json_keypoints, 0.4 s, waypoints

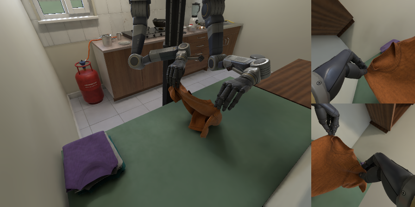R 457 20 988, 55 -15 -82, 80 -21 57, 0, tips 15 39 124, 22 52 126, 4 50 125, -13 47 122, -28 49 109. L 631 175 1008, 40 -46 -79, -51 61 -61, 0, tips 14 -39 125, 20 -50 126, 5 -50 125, -13 -47 122, -28 -49 109. Base. Camera 1085 -16 1354, -79 -9 -61, -10 99 -2
{"right": {"points": [391.5, 37.7, 1086.9, 449.3, 21.9, 982.5, 465.2, 17.7, 993.8], "thumb": [15.0, 39.3, 124.3], "index": [21.8, 51.5, 125.7], "middle": [3.5, 49.6, 124.9], "ring": [-12.6, 47.4, 121.9], "little": [-28.1, 49.4, 109.5]}, "left": {"points": [583.9, 230.8, 1103.3, 626.3, 181.5, 1001.9, 636.6, 169.4, 1014.1], "thumb": [13.9, -39.1, 124.9], "index": [19.6, -50.4, 125.6], "middle": [4.5, -50.5, 125.2], "ring": [-12.7, -46.9, 121.8], "little": [-27.7, -48.8, 109.3]}, "base": [0.0, 0.0, 0.000]}

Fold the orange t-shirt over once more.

{"right": {"points": [391.5, 37.3, 1088.3, 450.1, 21.4, 984.2, 465.9, 17.2, 995.7], "thumb": [17.6, 62.7, 114.2], "index": [19.9, 38.4, 119.9], "middle": [4.3, 44.9, 122.4], "ring": [-12.6, 48.2, 121.9], "little": [-27.6, 49.7, 109.5]}, "left": {"points": [583.8, 230.7, 1104.4, 626.8, 180.8, 1003.6, 636.9, 168.7, 1015.9], "thumb": [18.2, -64.0, 114.4], "index": [19.4, -35.6, 119.4], "middle": [4.4, -45.2, 122.3], "ring": [-12.6, -47.5, 121.7], "little": [-27.6, -48.7, 109.3]}}
